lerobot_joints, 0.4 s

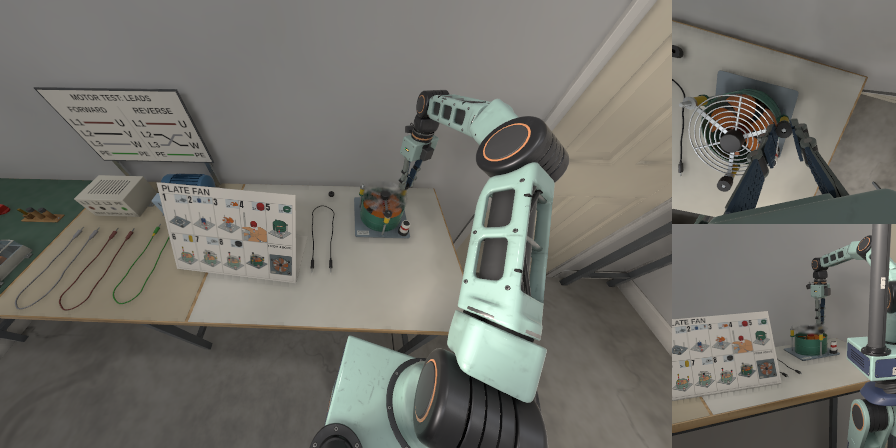R joints 8 62 40 54 -35 75 159, 678 100 150, -2 0 -100, 72 -70 -1, 25. Torso joints 443. Base. Camera -9 158 710, 59 19 -79, 30 -95 0
{"j1.pos": 7.9, "j2.pos": 62.3, "j3.pos": 39.6, "j4.pos": 53.8, "j5.pos": -35.4, "j6.pos": 74.8, "j7.pos": 158.5, "grip.pos": 18, "t1.pos": 443.0, "forward.pos": 0.0, "left.pos": 0.0, "turn_left.pos": 0.0}

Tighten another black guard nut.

{"j1.pos": 10.7, "j2.pos": 64.6, "j3.pos": 47.7, "j4.pos": 54.4, "j5.pos": -43.2, "j6.pos": 76.5, "j7.pos": 107.1, "grip.pos": 29, "t1.pos": 443.8, "forward.pos": 0.0, "left.pos": 0.0, "turn_left.pos": 0.0}
